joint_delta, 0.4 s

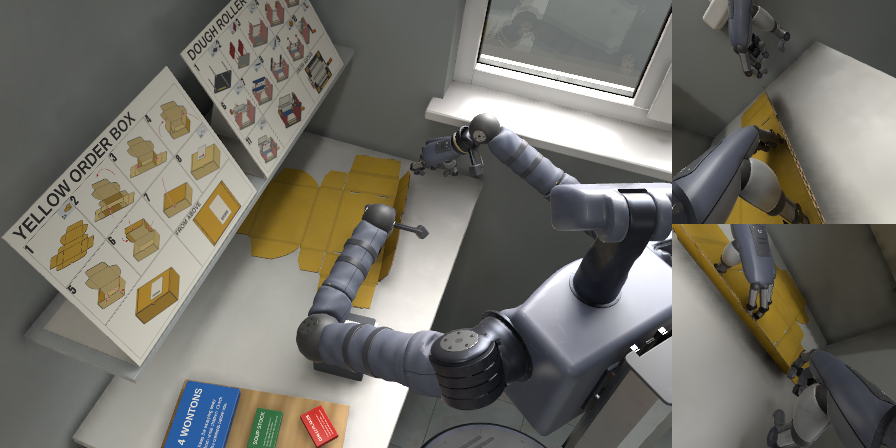R joints 49 25 -33 82 50 -77 -32, 652 -174 75, 18 -17 -97, 58 82 -4, 30, tips 16 16 107, 16 78 108, 6 44 75, -10 40 66, -21 39 60. L joints 55 26 -66 92 44 -60 14, 586 32 14, 10 6 -99, -71 70 -3, 96, tips 14 12 123, 22 -105 124, 3 -106 125, -13 -107 122, -28 -104 102. Torso joints 695. Base. Camera -261 660 1286, 56 -33 -76, -51 -86 0

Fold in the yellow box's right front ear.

R491480496442483556484499t499499499i500501500m500500500r499500500l500500500 L493493490472513505484499t506499501i500499500m503500502r500500500 T499 B500500500
